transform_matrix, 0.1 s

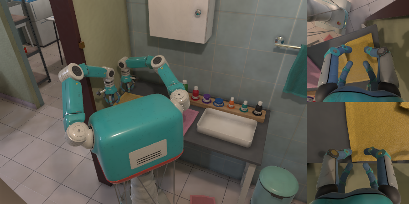R 602 -169 56, -2 -1 -100, 13 99 -2, 41, tips 0 -28 123, 28 0 123, 0 27 123, -28 0 123. L 459 -9 92, -5 -1 -100, 44 90 -3, 42, tips 0 28 123, 27 0 123, 0 -27 123, -27 0 123. Base. Camera -824 296 1020, 73 -34 -59, -45 -89 -3
right matrix: -0.991 0.132 -0.020 0.602 0.132 0.991 -0.013 -0.169 0.018 -0.016 -1.000 0.056; gripper: 0.041; thumb: 0.000 -0.028 0.123; index: 0.028 0.000 0.123; middle: 0.000 0.027 0.123; ring: -0.028 0.000 0.123
left matrix: -0.898 0.438 -0.047 0.459 0.439 0.898 -0.013 -0.009 0.036 -0.033 -0.999 0.092; gripper: 0.042; thumb: 0.000 0.028 0.123; index: 0.027 0.000 0.123; middle: 0.000 -0.027 0.123; ring: -0.027 0.000 0.123
base: 0.000 0.000 0.000

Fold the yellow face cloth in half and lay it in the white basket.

right thumb: 0.000 -0.027 0.122
left matrix: -0.956 0.292 -0.022 0.467 0.293 0.956 -0.007 -0.008 0.018 -0.013 -1.000 0.082; index: 0.028 0.000 0.123; middle: 0.000 -0.028 0.123; ring: -0.028 0.000 0.123
